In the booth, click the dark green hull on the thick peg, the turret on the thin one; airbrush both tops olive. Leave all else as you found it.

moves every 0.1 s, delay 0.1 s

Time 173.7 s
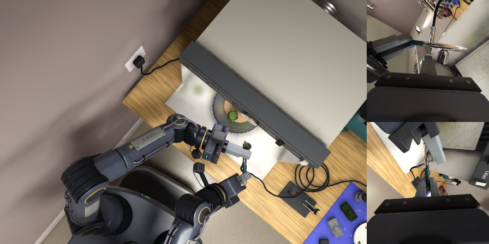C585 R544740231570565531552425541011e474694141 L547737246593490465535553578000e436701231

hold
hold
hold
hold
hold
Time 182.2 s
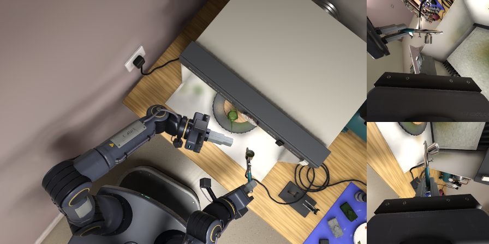C585 R550743223565564541548424543011e480694128 L533739256596504471523548585000e426697229

R523514467505487502500e514510461 L494507519510492513540
R523513467506487502500e509512466 L494507519510492512540
R523512467506487502500e511513468 L494505520510493512540
R523511467505488501500e515514468 L494506519510493512532
R523511467505488501500e518515470 L494506518510493512500
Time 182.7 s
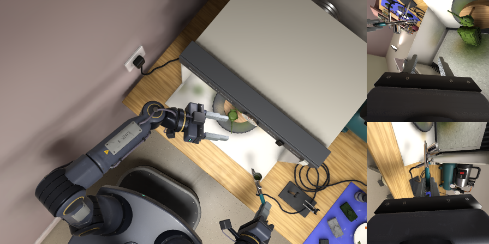C585 R562751207548561563540421546011e489699107 L530743267594531488501534594062e423695224

R523512466505488501500e521517470 L493506518510493512500
R521511468505488501500e523520470 L493505518509493511500
R521511468505488501500 L493505518509493511500
R523513466505487502500 L493506519509493512500
R524514468505487502500 L494504517509494511500
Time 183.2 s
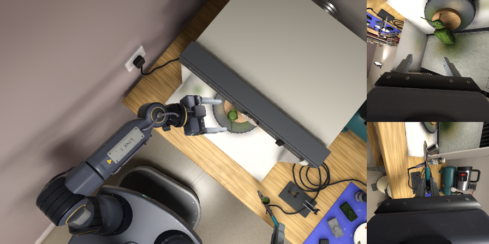C585 R574757190530555578531417547011e501710090 L527746278586551507483515597079e425694219

R525514472505487502500 L494503515507495509500
R526514477504487502500 L495502511505496506500
R528514482503487503500e543523492 L496502507504497504500
R527513491503488503500 L498500503502498502500
R526512499503490502500
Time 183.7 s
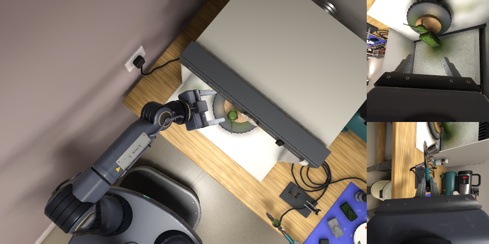C585 R588764176506549587524415546011e521723081 L525748285577561521474500597079e430693215

R522508508502493501500
R519505515501495501500 L498500500
R515501522500497501500
R512498527
R510497528
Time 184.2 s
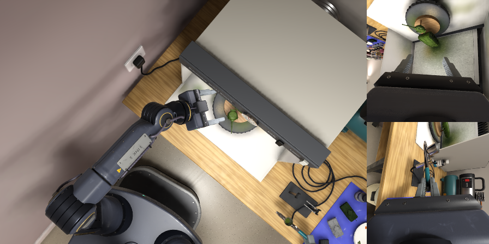C585 R600769182492546589520414546011e541730085 L525748285576561521473500596079e430694215

R510497527
R510497525
R510497523
R509498517
R508498513
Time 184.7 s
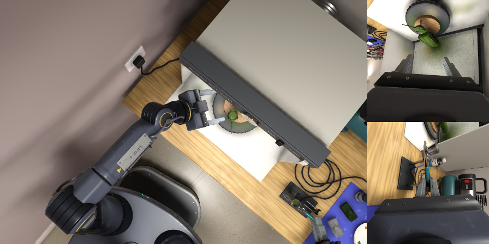C585 R606768196492546588520414547011e551730093 L525748285576561521473500596079e430694215

R506499509
R503499506
R501499502
hold
hold
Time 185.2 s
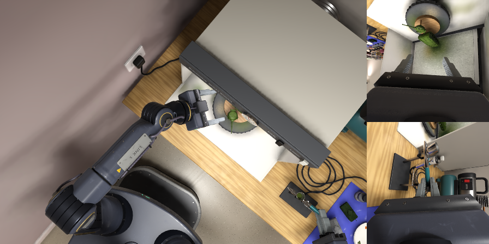C585 R609768200493546588520414547011e555731097 L525748285576561521473500596079e430693215

hold
hold
R498498500
hold
R498498500
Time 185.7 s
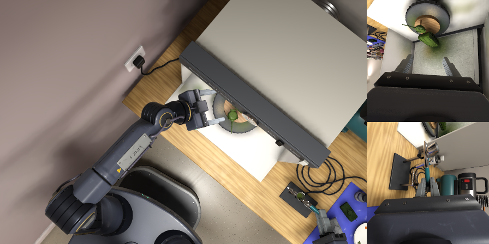C585 R609768200493546588520414547011e555731097 L525748285576561521473500596079e430694215

hold
hold
hold
hold
hold
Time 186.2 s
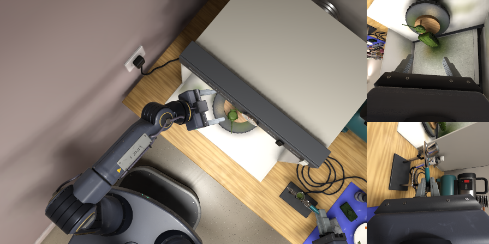C585 R609768201493546588520414547011e555731097 L525748285576561521473500596079e430694215

hold
hold
hold
hold
hold
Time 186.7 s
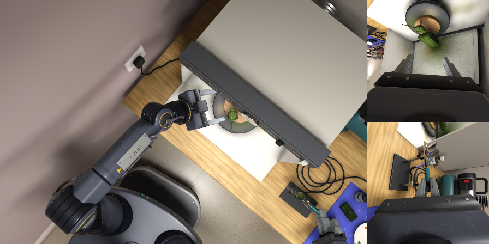C585 R609768201493546588520414547011e555731097 L525748285576561521473500596079e430694215

hold
hold
hold
hold
hold
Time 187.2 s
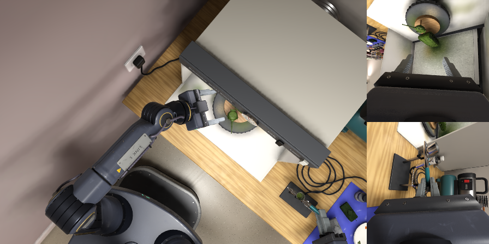C585 R609768200493546588520414547011e555731097 L525748285576561521473500596079e430694215

hold
hold
hold
hold
hold
